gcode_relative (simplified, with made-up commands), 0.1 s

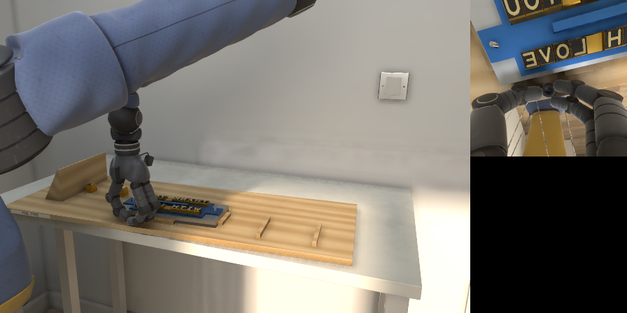R 521 -67 21, 0 -1 -100, -12 -99 1, 14, tips 0 -21 159, 15 17 160, -15 14 160. Base. Camera -232 -723 447, 87 42 -26, 44 -90 1

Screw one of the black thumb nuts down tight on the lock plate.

G91 G1 X0.2 Y0.5 Z5.6 A0.0 B0.0 C0.2 S0.0
